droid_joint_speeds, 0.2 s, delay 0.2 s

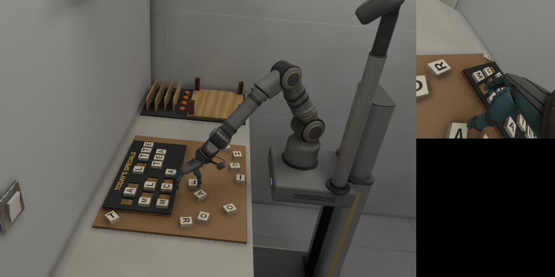R joints -24 25 7 110 -55 13 64, 492 234 82, 1 0 -100, 96 28 1, 64, tips 13 1 104, 18 77 105, 3 77 105. Torso joints 574. Base. Camera 394 1312 939, 3 -86 -52, -100 -7 6

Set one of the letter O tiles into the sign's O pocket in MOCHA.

[-0.82, -0.33, -0.36, 0.69, -2.73, -0.11, 2.84, 0.20, 0.000, 0.000, 0.000, 0.000, 0.000, 0.000, 0.000, 0.000, 0.000, 0.006, 0.000, 0.000, 0.00]
